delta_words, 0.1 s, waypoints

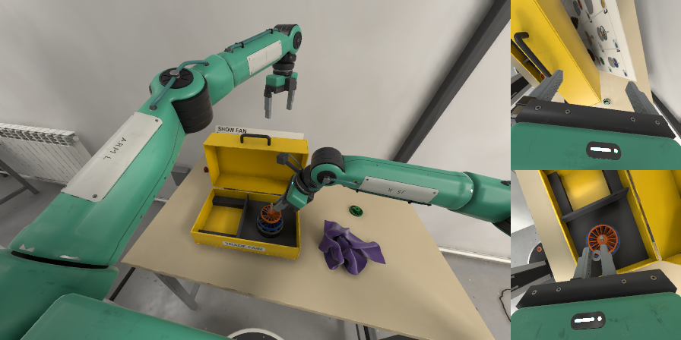R 76 434 346, -43 88 17, 37 0 93, 17. L 88 236 627, 0 100 0, 73 0 69, 110. Base. Camera 628, 0 64 77, 100 0 0

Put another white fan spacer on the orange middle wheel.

R up 6 away 13 tipaway 0 close 17 L near 1 B500500500
